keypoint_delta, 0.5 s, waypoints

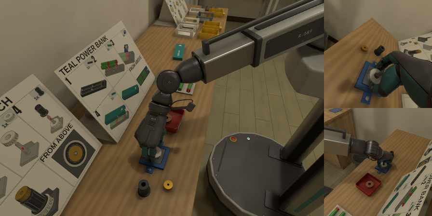R -18 530 363, -1 100 1, -44 0 -90, 41, tips 15 16 122, 24 72 123, 6 72 123, -8 28 64, -17 30 56. Camera 1358, 1 68 73, 100 -1 0

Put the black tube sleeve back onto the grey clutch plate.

R499443500506500514496500485t499496500i500510500m500510500r499503509l500502511
